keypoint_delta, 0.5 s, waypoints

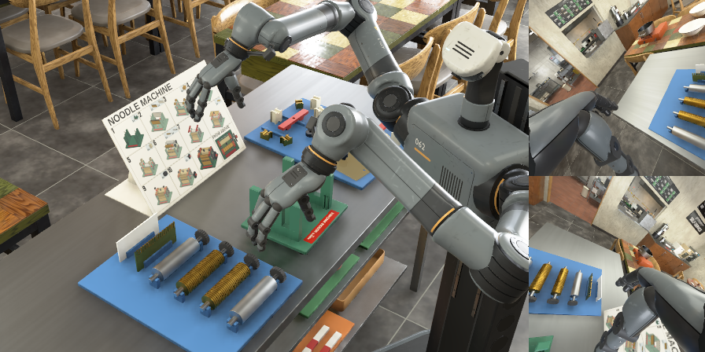R -110 817 1395, 0 100 0, -89 0 -45, 96, tips 17 -13 122, 29 106 123, 6 107 125, -18 107 121. L 32 807 954, 0 100 0, 89 0 45, 96, tips 17 13 122, 29 -106 123, 6 -107 125, -18 -107 121. Base. Camera 1172, 0 59 81, 100 0 0

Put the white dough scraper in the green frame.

R501501502499499499499499499 L500500502500499499500499499 B500500340
